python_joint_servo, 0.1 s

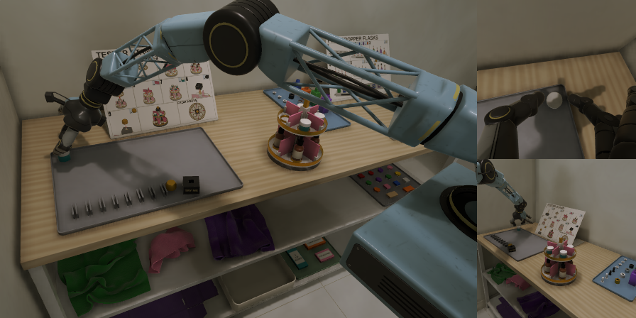R joints -26 75 -8 48 49 33 13, 994 476 72, 35 48 -80, 89 -45 12, 43, tips 0 -35 176, 30 124 157, 0 32 178, -30 120 161. Torso joints 584. Camera 40 601 684, 60 -53 -60, -60 -79 10
arm.servo_j([-0.446, 1.316, -0.144, 0.835, 0.861, 0.568, 0.235])
arm.gripper.move(0.043)
arm.move_thumb(0.000, -0.035, 0.176)
arm.move_index(0.030, 0.124, 0.157)
arm.move_middle(0.000, 0.032, 0.178)
arm.move_ring(-0.030, 0.120, 0.161)
torso.move(0.584)

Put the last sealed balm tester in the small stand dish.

arm.servo_j([-0.441, 1.315, -0.138, 0.837, 0.863, 0.565, 0.225])
arm.move_thumb(0.000, -0.034, 0.176)
arm.move_index(0.030, 0.124, 0.158)
arm.move_ring(-0.030, 0.125, 0.156)
